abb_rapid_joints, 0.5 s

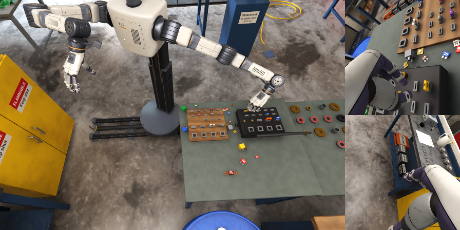R joints 113 18 -84 100 -103 94 -98, 521 19 1380, 0 0 -100, 100 0 0, 96, tips 15 -12 123, 21 106 124, 4 106 125, -13 107 122, -28 104 102. L joints -42 52 73 32 96 -95 -120, 50 764 987, 13 4 -99, -87 48 -9, 3, tips 15 -34 125, 16 -60 126, 6 -43 74, -10 -40 66, -21 -39 59. Torso joints 891. Base. Camera 825 645 2019, -43 -26 -86, -46 89 -4
T_ROB_R: MoveAbsJ [113.1,17.7,-84.5,100.4,-102.8,93.6,-98.3], vmax, fine, tool0;
T_ROB_R: g_MoveTo 96.0;
T_ROB_R: Set_thumb [15.0,-12.0,123.1];
T_ROB_R: Set_index [21.1,105.6,124.2];
T_ROB_R: Set_middle [4.0,106.3,125.3];
T_ROB_R: Set_ring [-12.5,106.7,121.6];
T_ROB_R: Set_little [-28.1,104.4,102.2];
T_ROB_L: MoveAbsJ [-42.3,52.4,72.5,32.1,96.3,-94.6,-120.5], vmax, fine, tool0;
T_ROB_L: g_MoveTo 2.7;
T_ROB_L: Set_thumb [14.8,-34.0,124.6];
T_ROB_L: Set_index [15.5,-59.9,125.7];
T_ROB_L: Set_middle [6.5,-43.5,74.2];
T_ROB_L: Set_ring [-9.8,-40.2,65.8];
T_ROB_L: Set_little [-21.2,-39.4,59.3];
Set_torso [891.2];
Set_base [0.0,0.0,0.0];

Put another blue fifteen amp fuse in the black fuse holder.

T_ROB_L: MoveAbsJ [-47.3,50.1,64.0,50.6,91.5,-96.8,-139.3], vmax, fine, tool0;
T_ROB_L: g_MoveTo 2.4;
T_ROB_L: Set_index [15.4,-60.1,125.8];
T_ROB_L: Set_middle [6.4,-42.8,74.5];
T_ROB_L: Set_ring [-9.8,-40.2,65.4];
T_ROB_L: Set_little [-21.0,-39.3,59.3];
